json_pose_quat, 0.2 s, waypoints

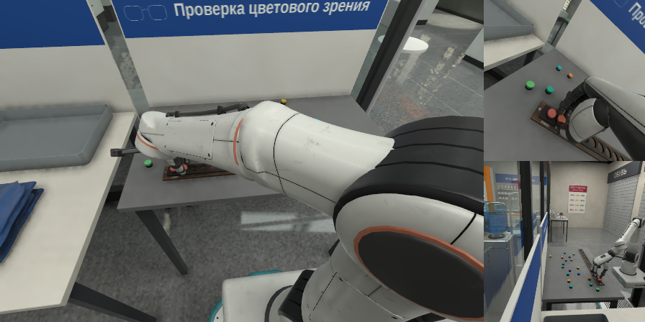R 505 290 38, 4 0 -100, 100 0 4, 15, tips 22 47 176, 34 82 178, 9 84 177, -15 61 79, -31 59 72. Base. Camera 20 148 564, 67 -8 -73, -11 -99 0
{"arm": {"position": [0.505, 0.290, 0.038], "rotation": [0.017, 0.707, 0.706, 0.014], "gripper": 0.015, "thumb": [0.022, 0.047, 0.176], "index": [0.034, 0.082, 0.178], "middle": [0.009, 0.084, 0.177], "ring": [-0.015, 0.061, 0.079], "little": [-0.031, 0.059, 0.072]}, "base": [0.000, 0.000, 0.000]}

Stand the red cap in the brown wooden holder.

{"arm": {"rotation": [0.017, 0.704, 0.710, 0.013], "gripper": 0.000, "thumb": [0.022, 0.050, 0.176], "index": [0.034, 0.080, 0.178], "middle": [0.009, 0.082, 0.177], "ring": [-0.015, 0.062, 0.079], "little": [-0.031, 0.059, 0.073]}}
